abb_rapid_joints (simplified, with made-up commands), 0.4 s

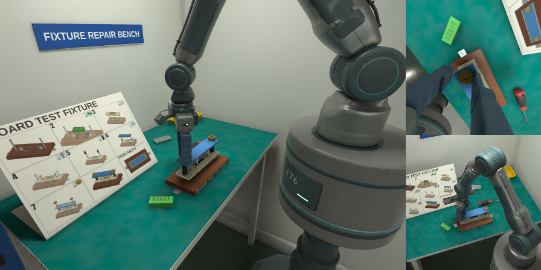R joints 28 36 120 0 24 158, 443 -215 114, 1 0 -100, -10 -99 0, 42. Torso joints 258. Base. Camera 589 408 483, -29 -85 -43, -95 32 0
MoveAbsJ [27.6,36.0,119.6,0.2,23.9,158.1], v10, fine, tool0;
g_MoveTo 42.0;
Set_torso [257.6];
Set_base [0.0,0.0,0.0];

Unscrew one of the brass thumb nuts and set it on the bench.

MoveAbsJ [27.6,37.2,119.4,0.2,22.8,158.0], v20, fine, tool0;
Set_base [0.0,-0.1,0.0];
